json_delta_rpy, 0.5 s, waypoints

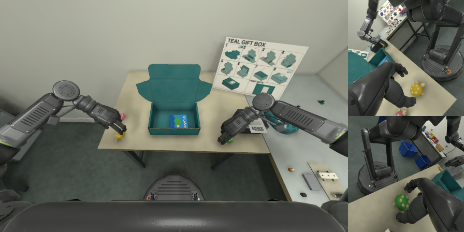R 336 -271 16, 0 0 -100, -48 88 0, 67, tips 15 6 124, 23 89 125, 6 88 125, -10 40 66, -21 39 59. L 351 280 77, 0 0 -100, 29 96 0, 68, tips 15 -5 124, 24 -88 126, 6 -88 126, -10 -40 66, -21 -39 60. Base. Head 0 52. Camera 91 0 557, 57 0 -82, 0 -100 0

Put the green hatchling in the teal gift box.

{"right": {"position": {"x": 0.0, "y": -0.1, "z": 0.3}, "grip": 0.25, "thumb": {"thumb_x": 0.1, "thumb_y": 19.5, "thumb_z": 0.1}, "index": {"index_x": 0.0, "index_y": -22.0, "index_z": 0.1}, "middle": {"middle_x": 0.0, "middle_y": -22.2, "middle_z": 0.1}, "ring": {"ring_x": 0.0, "ring_y": 0.1, "ring_z": -0.1}, "little": {"little_x": -0.6, "little_y": -0.1, "little_z": -0.2}}, "left": {"position": {"x": -0.1, "y": -0.1, "z": 0.0}, "grip": 0.70, "thumb": {"thumb_x": 0.1, "thumb_y": -0.3, "thumb_z": 0.0}, "index": {"index_x": 0.0, "index_y": -0.2, "index_z": -0.1}, "middle": {"middle_x": 0.0, "middle_y": 0.2, "middle_z": 0.0}, "ring": {"ring_x": 0.1, "ring_y": 0.0, "ring_z": -0.1}, "little": {"little_x": 0.3, "little_y": -0.3, "little_z": -0.6}}, "base": {"forward": 0.2, "left": 0.0, "turn_left": 0.0}}
